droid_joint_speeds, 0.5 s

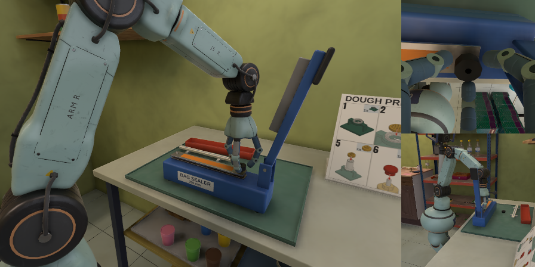R joints 44 13 102 0 59 91, 327 -330 128, -3 -8 -100, -70 -71 7, 38, tips 0 -27 147, 23 13 146, -23 14 147. Torso joints 298. Base. Camera -266 -315 423, 93 17 -33, 18 -98 1

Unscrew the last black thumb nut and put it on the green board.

[0.04, 0.04, -0.04, 0.08, 0.05, 1.95, 0.81, 0.000, 0.012, 0.000, -0.008, -0.004, 0.000, 0.010, -0.006, 0.000, 0.000, 0.000, 0.000, 0.000]
